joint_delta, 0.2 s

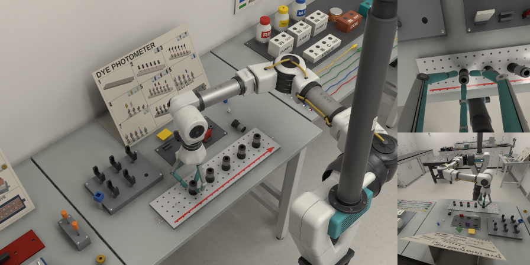R joints 97 15 -92 92 -89 89 23, 479 82 54, -1 -1 -100, -58 -81 1, 34, tips 0 -24 199, 20 11 199, -21 12 200. Torso joints 268. Base. Camera -278 705 1406, 51 -43 -75, -65 -76 0

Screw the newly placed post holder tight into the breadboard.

R500500500500500500503494t500504500i497499500m504498500
